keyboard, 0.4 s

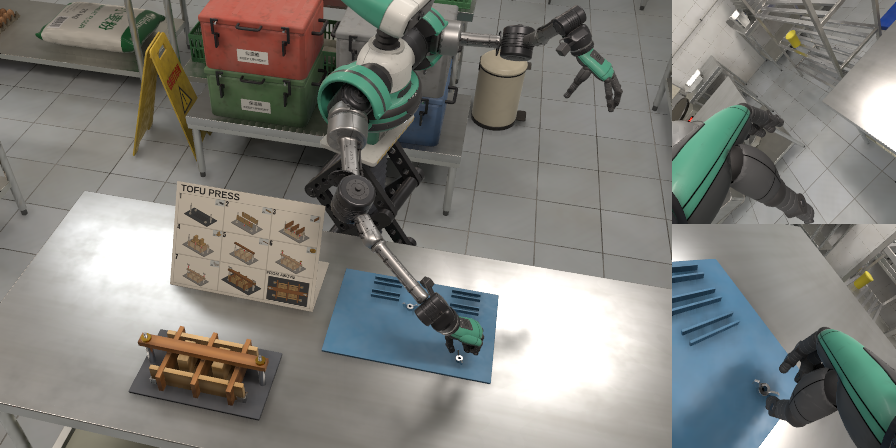R 326 1465 1087, -1 100 2, 98 1 18, 19, tips 15 22 125, 16 70 126, 6 43 74, -10 40 66, -21 39 59. L 675 1055 1584, 0 100 0, -87 0 49, 96, tips 15 12 123, 21 -106 124, 4 -106 125, -13 -107 122, -28 -104 102. Base. Camera 2330, 0 69 72, 100 -1 0

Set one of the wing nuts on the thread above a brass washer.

R> f6 x2 thumb 0 2 0 index 0 -1 0 ring 0 0 1 little 0 0 2
